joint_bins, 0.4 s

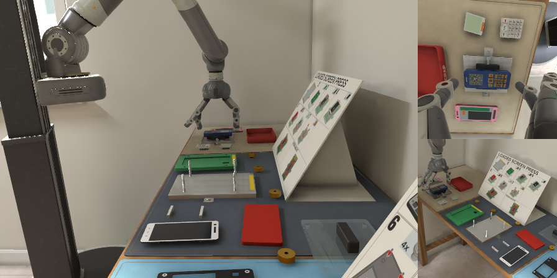R joints 20 43 19 108 -33 39 -152, 573 -40 68, -2 1 -100, -91 41 2, 124, tips 0 -75 176, 30 119 162, 0 73 178, -30 119 162. Torso joints 811. Camera 146 -1203 326, 31 92 -25, 94 -33 -6

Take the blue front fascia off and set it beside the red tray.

127 132 126 128 127 124 131 209 128 128 128 128 128 128 128 128 128 128 128 128 128
